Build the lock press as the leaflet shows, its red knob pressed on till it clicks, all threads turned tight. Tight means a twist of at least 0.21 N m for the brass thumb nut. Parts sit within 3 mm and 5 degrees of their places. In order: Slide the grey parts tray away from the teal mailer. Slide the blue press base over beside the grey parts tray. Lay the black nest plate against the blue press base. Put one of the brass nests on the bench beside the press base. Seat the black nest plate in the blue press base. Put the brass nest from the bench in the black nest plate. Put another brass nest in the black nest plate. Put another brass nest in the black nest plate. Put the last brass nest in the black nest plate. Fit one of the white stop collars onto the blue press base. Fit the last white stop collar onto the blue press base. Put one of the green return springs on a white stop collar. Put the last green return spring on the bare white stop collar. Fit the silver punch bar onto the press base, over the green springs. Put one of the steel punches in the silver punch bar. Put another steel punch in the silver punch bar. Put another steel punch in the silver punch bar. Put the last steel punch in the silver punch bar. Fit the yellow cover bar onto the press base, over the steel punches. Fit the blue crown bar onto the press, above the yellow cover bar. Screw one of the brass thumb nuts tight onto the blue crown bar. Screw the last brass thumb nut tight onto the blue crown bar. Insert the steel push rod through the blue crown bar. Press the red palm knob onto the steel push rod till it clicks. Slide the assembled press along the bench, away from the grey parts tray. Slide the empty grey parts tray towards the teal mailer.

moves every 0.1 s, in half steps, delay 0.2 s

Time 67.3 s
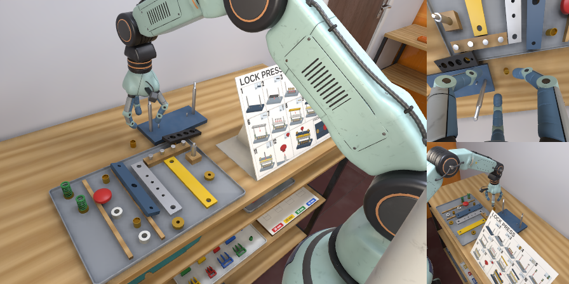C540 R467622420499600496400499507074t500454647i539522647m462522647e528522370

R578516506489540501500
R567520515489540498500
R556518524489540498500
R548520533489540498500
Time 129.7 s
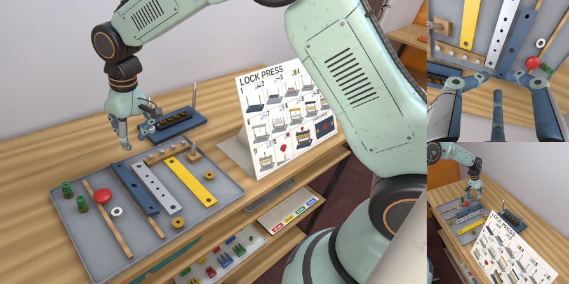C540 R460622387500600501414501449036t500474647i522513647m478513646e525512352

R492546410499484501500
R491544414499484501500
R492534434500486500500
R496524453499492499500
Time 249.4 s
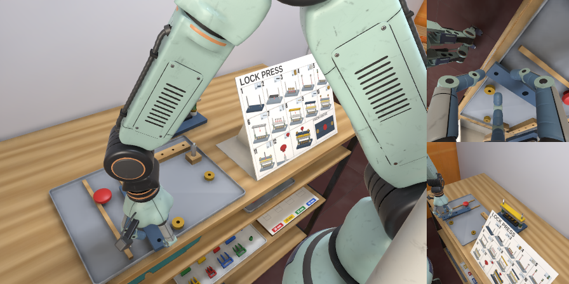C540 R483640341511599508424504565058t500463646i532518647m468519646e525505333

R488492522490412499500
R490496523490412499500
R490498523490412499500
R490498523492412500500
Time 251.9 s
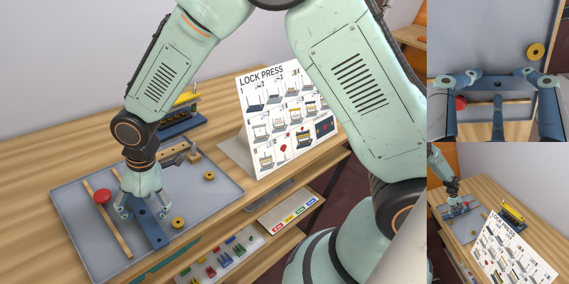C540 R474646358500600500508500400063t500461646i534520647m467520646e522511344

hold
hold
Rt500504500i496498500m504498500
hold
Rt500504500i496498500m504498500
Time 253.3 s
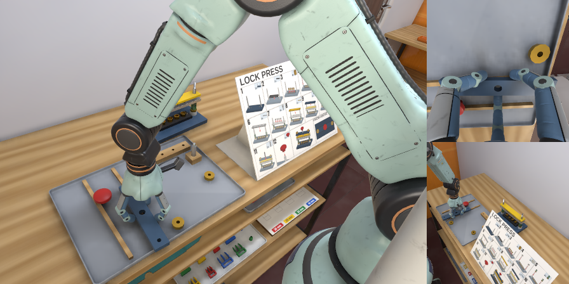C540 R474647358500600500508500400048t500470647i527515647m470517647e521512345

Ri496500499
hold
Rm506496498
R500496500i496501500m506495498
R500482500
R500462503
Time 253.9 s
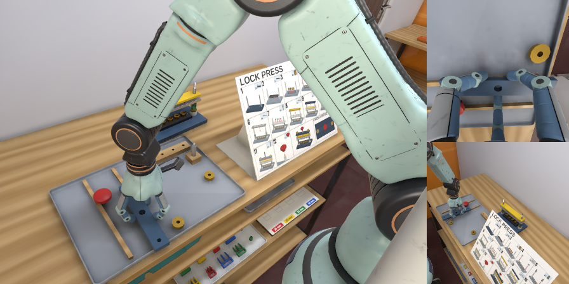C540 R474647358500600500508500400045t500471646i525513646m471517647e521512345

R502442518500508500500i495499498m507496498
R503432538500518500500
R506436562500528500500
R507448582499538499500
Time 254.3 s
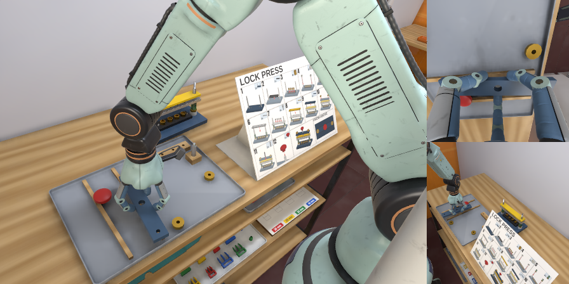C540 R474636362500600500502500400044t500471646i524512646m471517647e528506344

R508460593499542499500
R508468596500544500500
R509468597500544500500
R509468597501544499500
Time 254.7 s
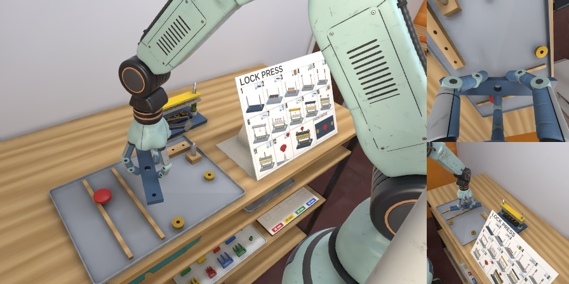C540 R476626382500600499471499404044t500471646i524512646m471517647e533505351

R509468597501544499500
R509470597501544499500
R509468597500544500500
R508468596500542500500
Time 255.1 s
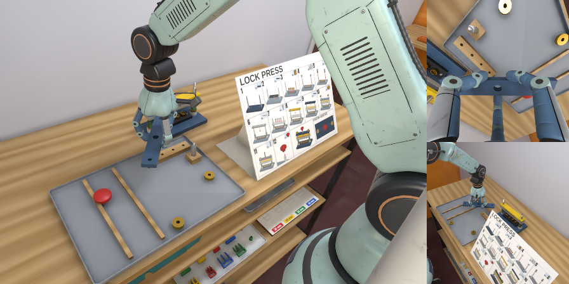C540 R478620403501600499441500419043t500471646i524512646m471517647e535507359

R509468597503542500500
R509470597501544499500
R509468597501544499500
R508470599503544500500
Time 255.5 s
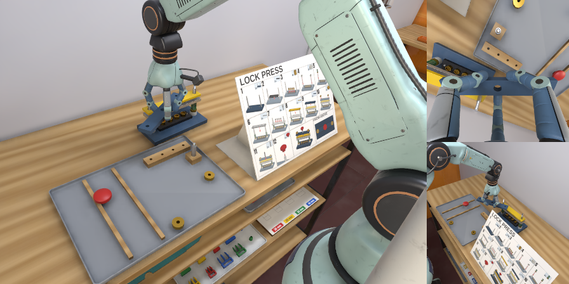C540 R480613424501600499418500443043t500471646i524512646m471517647e536513369

R508472593503542500500i496501499
R507474585500538500500
R506488565500530500500
R505504545501520501500
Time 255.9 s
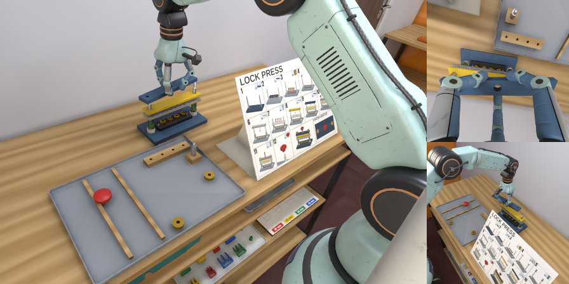C540 R482607444501600499404501471044t500471646i524512646m471517647e535523379

R501520525503510500500
R500528508
R499520501
R500506500
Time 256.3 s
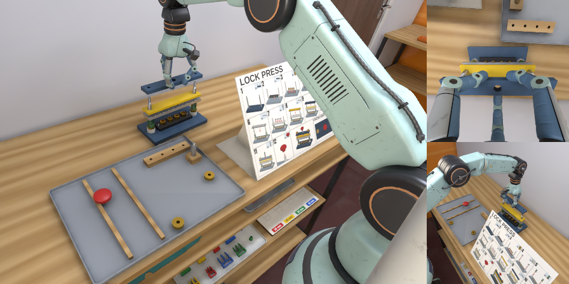C540 R483611451501600499402501481044t500471646i524512646m471517647e534530383

hold
hold
hold
R499506499501502501500
R499512499503502500500
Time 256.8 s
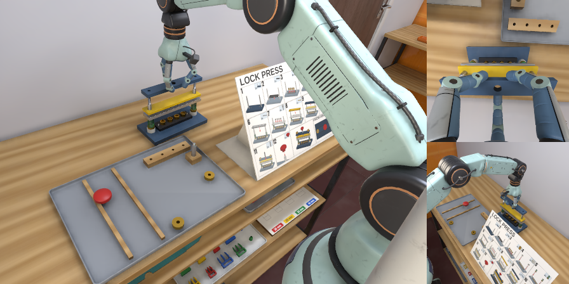C540 R483611451501600500402501480044t500471646i524512646m471517647e534530383

R500514500
R500512500
hold
R501502499
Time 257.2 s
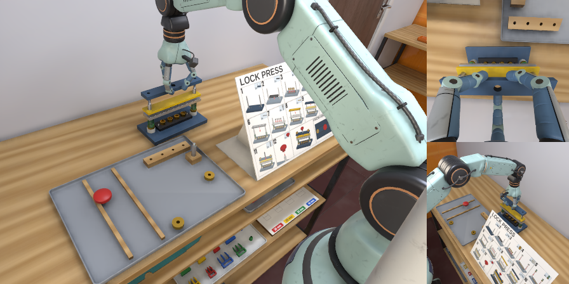C540 R483614451501600501402502481044t500471646i524512646m471517647e534530383

Ri496502500
hold
hold
R501510501
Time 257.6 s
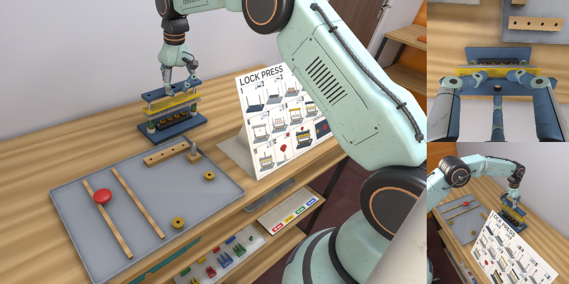C540 R483615451501600501402502481044t500471646i524512646m471517647e534530383

R500522503
R500524503500500497500
R500516500i496499498
hold
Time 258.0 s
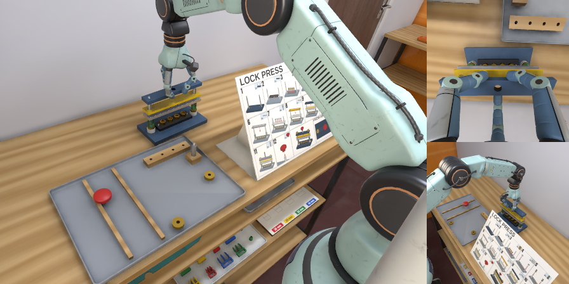C540 R483618451502600501402502481044t500472646i524513646m471517647e533532384

R501502499
hold
hold
R500500500t500502499i497500499m506497498
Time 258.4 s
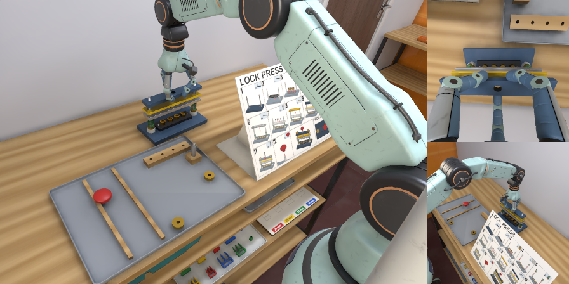C540 R483620451503600501402503481043t500472646i523512645m470517647e533532384

Rt500501500i499500500m502499500
Rt500499500i501501500m499501500
Rt500497500i503502500m497502500
Rt500495500i504503500m496502500
Rt500491500i509506501m495503500
Ri507505501m499501500
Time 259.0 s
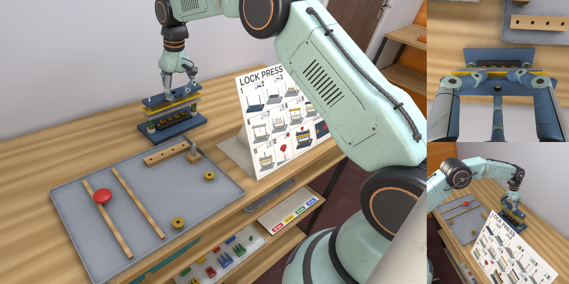C540 R483620451503600501402503481050t500469646i526513645m468519647e533532384

Rt500496500m501500500
R500496500i502502500
R500482500
R501466499t500505500i496498500m505497499
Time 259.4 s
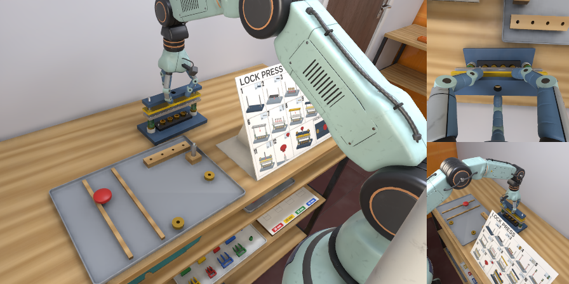C540 R483620451503600501402503481060t500462646i532518646m466520647e533532384

R505462488t500510500i491496500
R513470474t500506500i495498500m505497500
R524490452499500501500t500504500i496498500m504498500
R535508432t500503500i497498500m504498500
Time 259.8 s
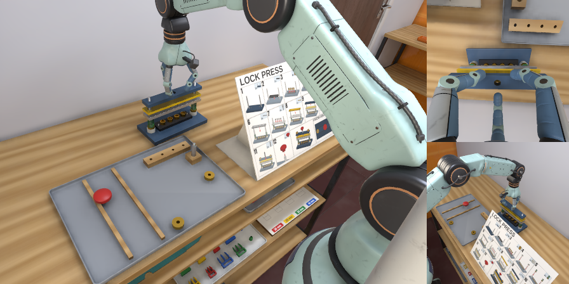C540 R484613448502600501402503481048t500470646i527516646m471517646e535526381

R542520417t500501500i499499500m501499500
R545526411t500504499i495497498m505497498
R545526408t500501500i499499500m502499500
R545528408499500501500t500502499i497498499m503498499
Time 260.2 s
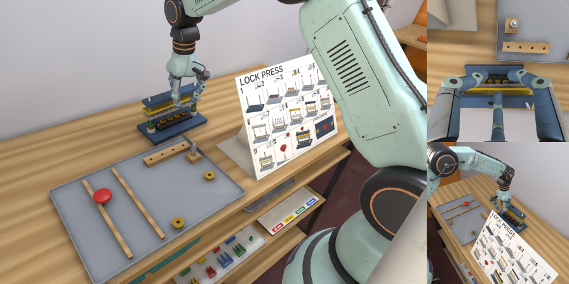C540 R493616432501600501402502481041t500472646i524514646m475515646e541512372

R546528410t500503499i496498499m504498499
R548528411t500501500i499500500m501499500
R545528411t500502500i497498500m503498500
R544530413497498500500t500497501i503502501m498501501
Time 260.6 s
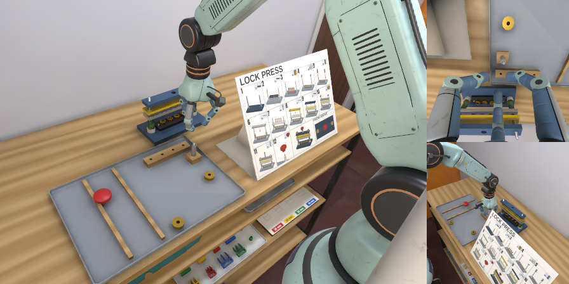C540 R503623412500600501402501481034t500475645i521512645m478513645e547502362

R541540421i503502501
R532550437
R521550459m498501501
R508540483
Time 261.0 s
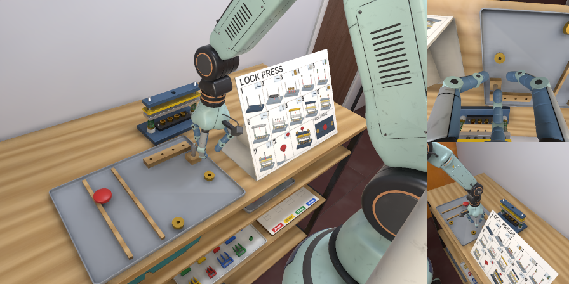C540 R511632394500600500402500480038t500472646i523514646m477513646e548499357

R503524494
hold
hold
hold
